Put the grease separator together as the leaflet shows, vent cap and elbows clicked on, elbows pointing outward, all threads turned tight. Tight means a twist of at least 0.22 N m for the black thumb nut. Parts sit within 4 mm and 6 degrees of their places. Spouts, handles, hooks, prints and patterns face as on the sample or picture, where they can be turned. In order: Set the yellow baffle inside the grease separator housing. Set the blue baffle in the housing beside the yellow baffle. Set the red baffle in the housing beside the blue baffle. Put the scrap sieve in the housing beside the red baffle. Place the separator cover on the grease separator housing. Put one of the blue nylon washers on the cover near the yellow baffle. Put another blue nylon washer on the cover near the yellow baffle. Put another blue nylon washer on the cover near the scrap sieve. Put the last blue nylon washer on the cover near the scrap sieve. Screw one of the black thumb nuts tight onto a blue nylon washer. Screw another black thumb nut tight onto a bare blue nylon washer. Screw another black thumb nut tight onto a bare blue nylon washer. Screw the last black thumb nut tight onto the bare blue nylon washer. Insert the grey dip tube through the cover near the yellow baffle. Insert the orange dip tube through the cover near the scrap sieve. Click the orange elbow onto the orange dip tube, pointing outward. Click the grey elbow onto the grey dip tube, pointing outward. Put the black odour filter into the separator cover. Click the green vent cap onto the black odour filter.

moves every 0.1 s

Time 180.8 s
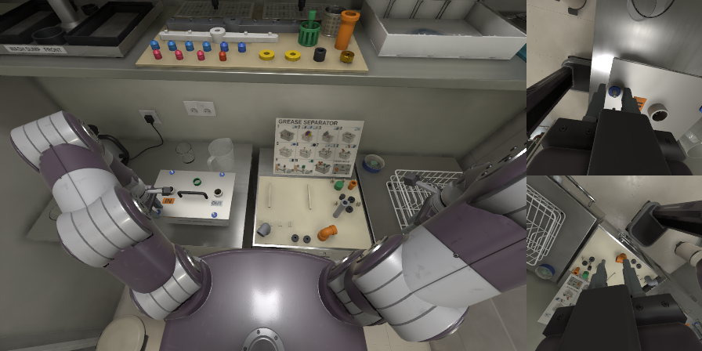C556 R601643302500600500434500425031e560540272 L397687331500600500502500600032e417566308

R503525535500487500500 L502461494
R505530542500484500500 L503455490
R505533546501483500500 L504452483
R504533546501482500500 L504453477
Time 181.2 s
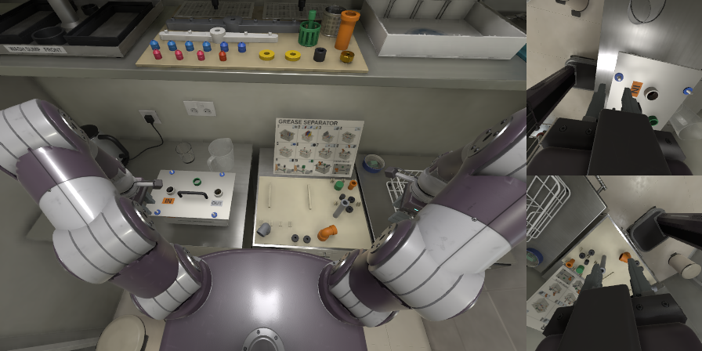C556 R602653316500600499449499414048e571546286 L397672328500600501502499600032e424554298

R503532546501483500500 L504456472
R502533546501483500500 L504458469
R502535545502483500500 L505461467
R503536544502483500500 L505464466
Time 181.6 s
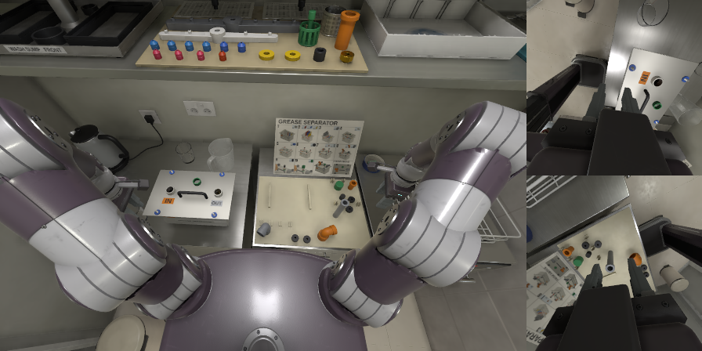C556 R604667336500600499471499404048e578559303 L399654316500600501502499600032e434543283

R504537542501484500500 L505472470
R503540541501485500500 L503479477
R502542539501485500500 L502489487
R502544536502486499500
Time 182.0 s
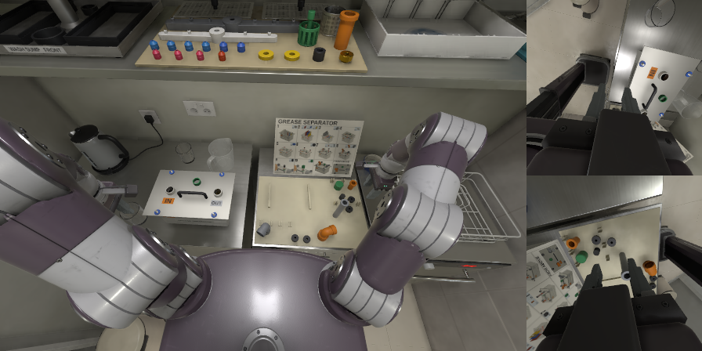C556 R605683353499600499493499400048e582576318 L401643306500600501502499600032e442539274

R501547532502488499500 L499500498
R501550527501490500500
R501551520501492500500
R501552513501495499500
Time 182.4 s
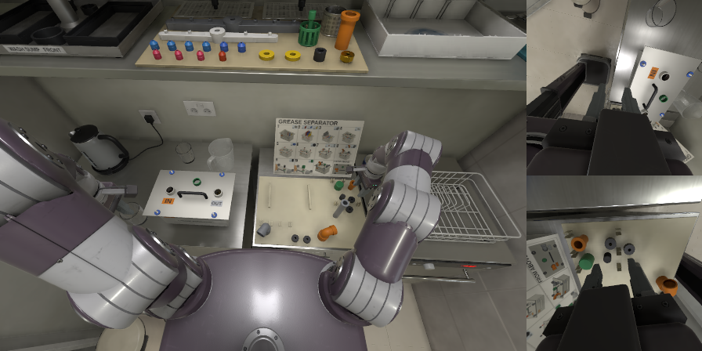C557 R606706367499600499511499401048e584597327 L401643305500600500502500600032e442539273

R500544506502497499500
R499534501
R500518499
hold
